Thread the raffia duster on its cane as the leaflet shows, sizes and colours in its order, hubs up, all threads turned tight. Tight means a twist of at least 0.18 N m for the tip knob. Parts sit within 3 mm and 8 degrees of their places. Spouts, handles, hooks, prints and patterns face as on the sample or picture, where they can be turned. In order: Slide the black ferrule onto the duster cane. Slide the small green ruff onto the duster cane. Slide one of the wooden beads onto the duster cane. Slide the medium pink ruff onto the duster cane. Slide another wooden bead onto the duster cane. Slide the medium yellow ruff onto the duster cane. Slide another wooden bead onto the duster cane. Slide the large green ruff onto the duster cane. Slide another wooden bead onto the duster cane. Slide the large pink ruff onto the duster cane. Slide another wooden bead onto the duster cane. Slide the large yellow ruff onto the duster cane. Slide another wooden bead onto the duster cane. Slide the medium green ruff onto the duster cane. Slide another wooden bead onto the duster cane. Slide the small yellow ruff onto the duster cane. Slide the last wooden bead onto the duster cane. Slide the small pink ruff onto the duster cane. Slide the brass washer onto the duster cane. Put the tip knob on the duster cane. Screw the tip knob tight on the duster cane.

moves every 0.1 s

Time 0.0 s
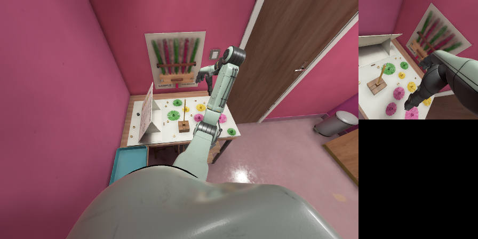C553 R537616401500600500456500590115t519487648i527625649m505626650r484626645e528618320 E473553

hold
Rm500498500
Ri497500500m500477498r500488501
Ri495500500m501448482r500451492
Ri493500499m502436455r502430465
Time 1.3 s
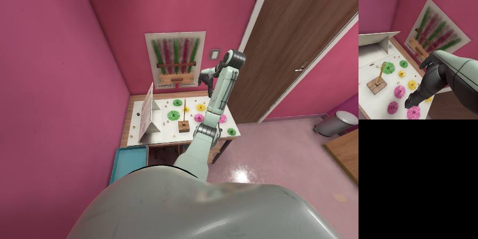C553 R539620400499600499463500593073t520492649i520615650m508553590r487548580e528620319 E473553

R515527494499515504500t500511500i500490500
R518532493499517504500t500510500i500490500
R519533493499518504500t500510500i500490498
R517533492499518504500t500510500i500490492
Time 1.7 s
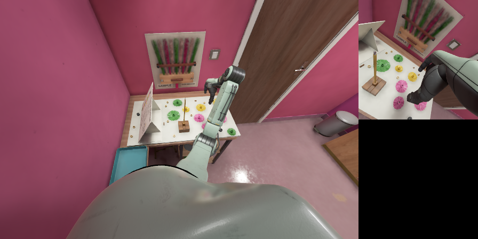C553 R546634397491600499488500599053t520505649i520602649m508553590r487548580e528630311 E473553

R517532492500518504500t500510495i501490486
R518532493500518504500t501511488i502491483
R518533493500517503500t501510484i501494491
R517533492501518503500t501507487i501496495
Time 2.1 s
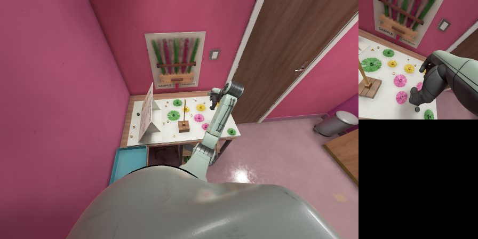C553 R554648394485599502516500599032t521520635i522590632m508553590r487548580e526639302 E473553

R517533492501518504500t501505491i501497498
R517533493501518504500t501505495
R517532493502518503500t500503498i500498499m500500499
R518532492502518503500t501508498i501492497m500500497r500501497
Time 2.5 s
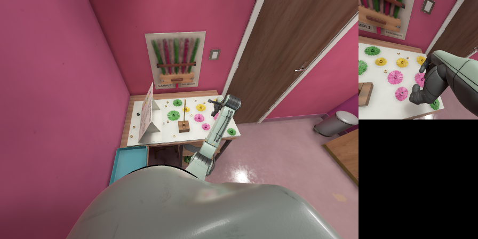C553 R561663391480598509542500591025t522525629i522587630m508553589r487548579e523646293 E473553

R518533492502517503500t500499500i500499500m500500501r500501500
R517533493502517503500t500499500m500500501r500500501
R516533493502518503500i499504502
R517533493503518503500
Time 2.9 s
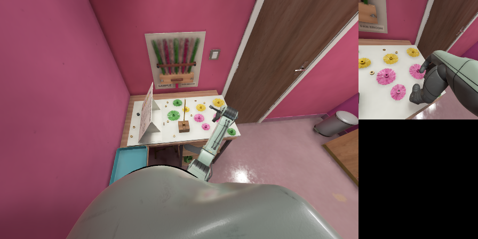C553 R569678388478596518565501576025t522525629i522586630m508553590r487548580e520651285 E473553

R517533492503518502500
R517532492503518502500
R516532493504518502500
R516533493504518502500
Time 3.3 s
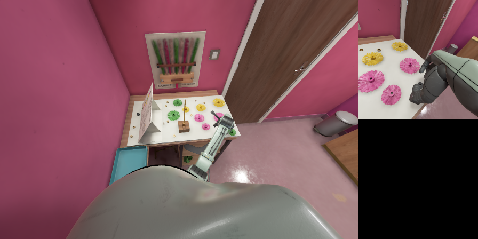C553 R577692385481594529583500555025t522525629i522587630m508553590r487548580e516654280 E473553

R516533493503517502500
R514531495503515501500
R512529497503512500500
R509527498502507500500
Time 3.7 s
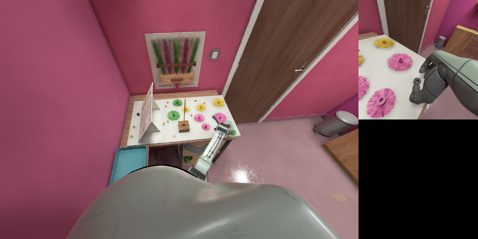C553 R583706383485592536593500537025t522525629i522587630m508553590r487548580e515655277 E473553

R507525500501504500500
R506521501
R504518501
R503512501
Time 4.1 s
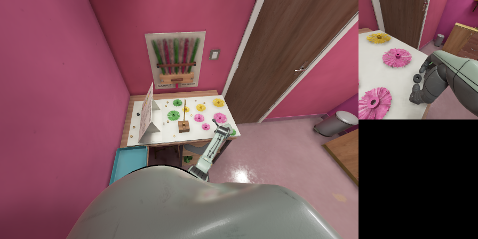C553 R586715383486592537594500535025t522525629i522587630m508553590r487548580e516655278 E473553

hold
R500500500
hold
hold
R502503501
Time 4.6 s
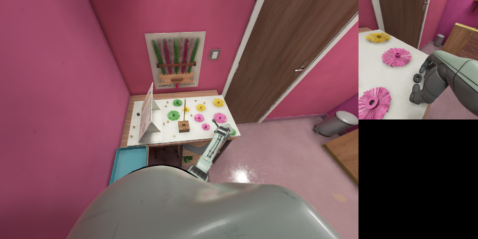C553 R586716383486592537594500535025t522525629i522587630m508553590r487548580e517654279 E473553

R505507503
R505510504t500504500i500496500
R503510502t500507500i501493500
R501506500t501510500i501495500
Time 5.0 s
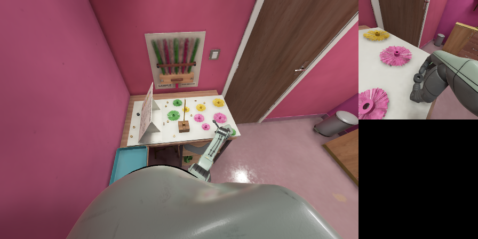C553 R588720384486592537594500535018t522530629i523582630m508553590r487548580e518653281 E473553

R500502500t500508500i500495500
Rt500500501i501495500
Rt499498500
Rt500495499i500499499
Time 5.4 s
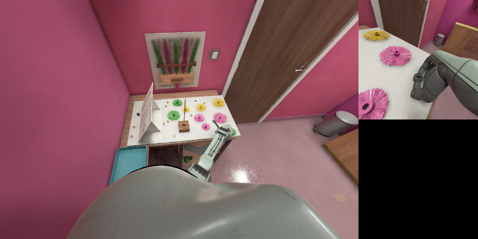C553 R588720385486592537594500535013t523533629i524578631m508553590r487548580e519653281 E473553

Rt500499499i500499499m500500497r500500498
Rt500503499i500497498m500500496r500500496
Rt500505499i501494498
R499492500m500500496r500500496
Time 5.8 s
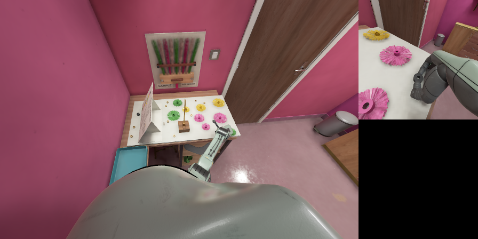C553 R588720384486592537594500535012t523534628i524577630m508553586r487548576e519653281 E473553

R499480500t500504499i501494499m500500496r500500497
R492467501500499500500t500502499i501496499m500500496r500500497
R482459501500497500500t500501500m500500496r500501497
R473457501500494500500t500502499m500500496r500501497
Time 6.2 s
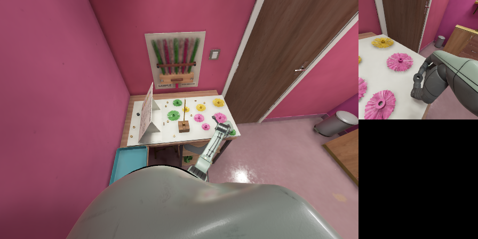C553 R582705385485592536593500538011t523534628i524577630m508553580r487549572e516655278 E473553

R467458501500492500500i501495498r500501497
R465459502499492500500t500503499m500501497r500501497
R463460502499492501500t500503499i501494498
R463460502500492501500m500501498r500501498
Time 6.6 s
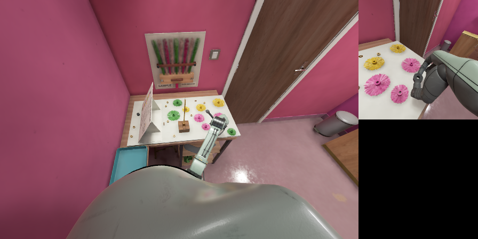C553 R569689385482592534588500547011t523535628i524577631m508554577r486550569e511657276 E473553

R463460501500492501500r500502499
R464459502500491501500i500494497
R464459502500491501500
R464460502500492501500
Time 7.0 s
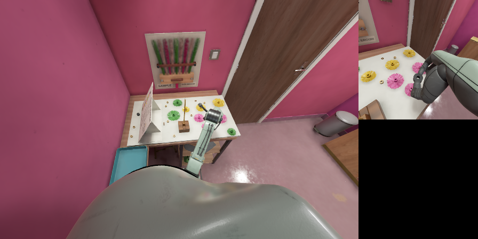C553 R552671386478592533582499557012t523534629i523577631m508554576r486552568e508657277 E473553

R465462502499492500500
R466463502499492500500
R468464502500493501500
R470465502500493501500
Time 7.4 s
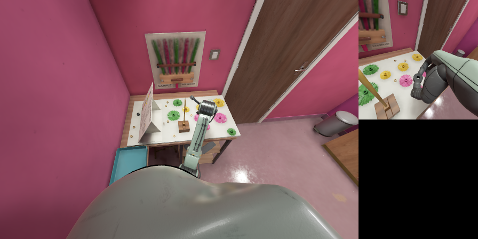C553 R536653386475592530575499566012t523534629i523576631m508554576r486552568e506655282 E473553

R471468502500493501500
R472469502500493501500
R473470501499494500500
R475471501499494500500
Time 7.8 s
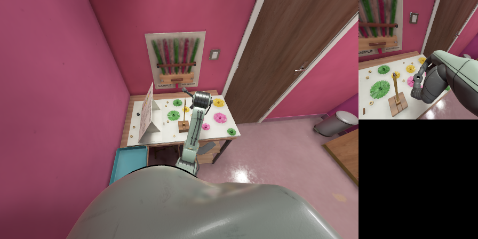C553 R524639387472592527568499573012t523534629i523576631m508554576r486552568e505652290 E473553

R476473502500494501500
R478476501500495501500
R481479501500496500500t499502499i501496499
R488486501500497500500t499500499i500497499m500500501r500499501
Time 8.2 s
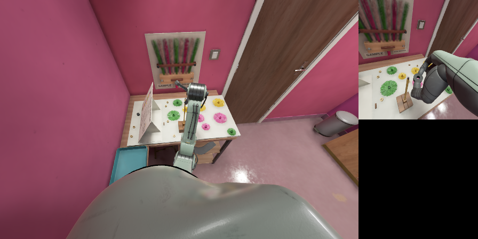C553 R515630387470592525564499577012t523534629i523577631m508554576r486552568e504648297 E473553

R495494500m500499503r500498502
Rr500498503
Rm500499503
hold
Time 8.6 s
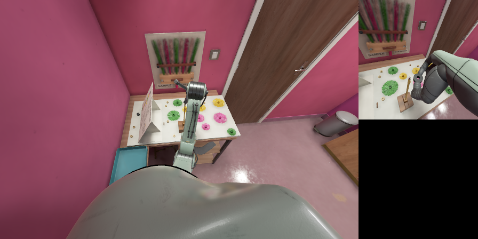C553 R514629387470592525563500578012t522534628i523577631m508553579r487550571e504647298 E473553

R496500503
R490501508
R488503510
R489505509
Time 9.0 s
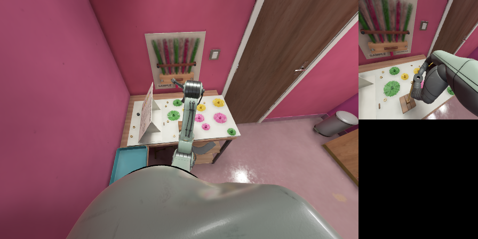C553 R511629390470592525563500578012t522534628i523577631m508553580r487550571e502647299 E473553

R493508506
R498512502
R500518500
R500524499
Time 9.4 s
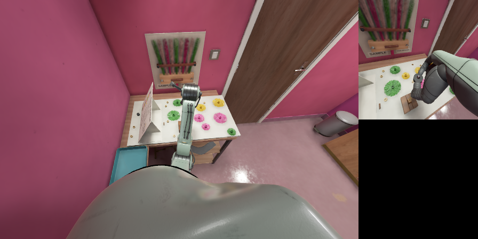C553 R509635392470592524563500578012t522534628i523577631m508553580r487550571e501649296 E473553

R499533499
R499543500
R500549500r500500501
R500551499
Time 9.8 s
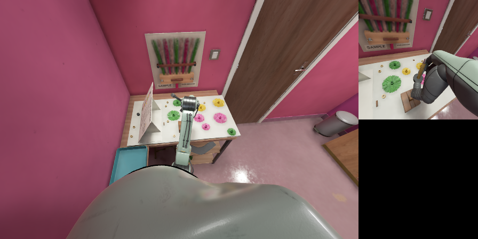C553 R509656392470592524562500578012t522534628i523577631m508553580r487550571e499655285 E473553

R500552499t500502499i501496498r500501500
R500551500m500501499r500501498
R500551500t500503499i501495498m500501497r500501497
R500552500t500503499
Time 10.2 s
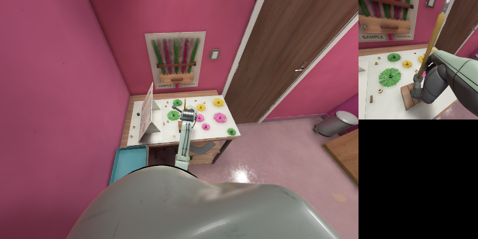C553 R509679392470592524562500578012t523534628i524576631m508554578r486551569e497659274 E473553

R500549500t500504498i501494497m500500497r500501498
R500545500t500503499
R500536499t500501499i500497499m500501500
R500523499t500499500i500500501m500500501r500499501
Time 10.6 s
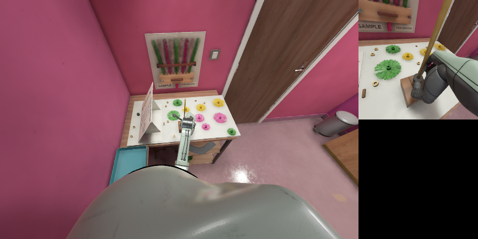C553 R509697392469592524562500578012t523534628i523577631m508554576r486552568e496661268 E473553

R501511500i500501500
R500504500t500499500
R500500500t500499500i500501499
Rt500498500i500502500
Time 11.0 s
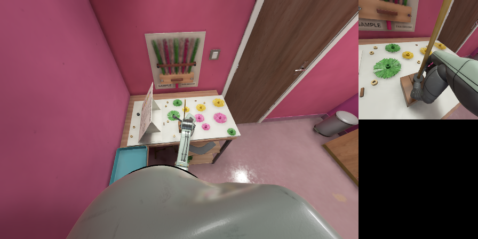C553 R509698392470592525563500578014t523533628i523579631m508554577r486551569e496661268 E473553

Rt500493502i499506500m500500502r500500501
Rt500494500i499506500m500499506r500498505
Rt500497500m500499509r500498507
Rt500502499i500500499m500499508r500498508
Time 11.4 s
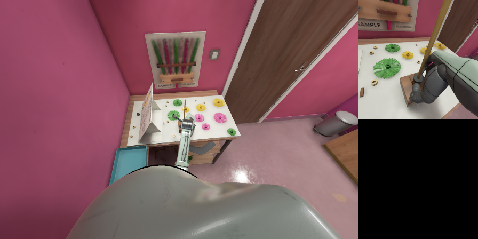C553 R509698392470592525563500578022t522527629i522585631m508552585r487549575e496661268 E473553

R506497495i500499500m500500506
R516493488r500500503
R530493485i500499500r500500502
R543496485m500500501
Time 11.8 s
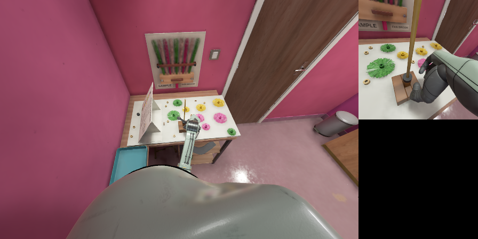C553 R519696387470592525563499578019t522529628i523583630m508552589r487548579e497661265 E473553

R551500488
R554504493499501500500
R554506496
R554505497500501500500
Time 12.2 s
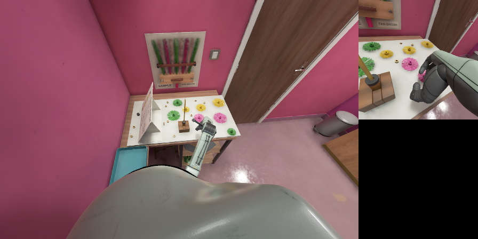C553 R542698383469592524563501578019t522530628i523583630m508552589r487548580e503660267 E473553

R554506495
R554506495500501499500
R554505496
R554505496500501499500
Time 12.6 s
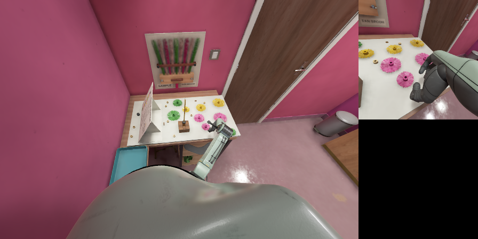C553 R567700381469592525564500577019t522530628i523583630m508552589r487548580e513657273 E473553

R553506495
R554506495500502499500
R554505495
R554505496
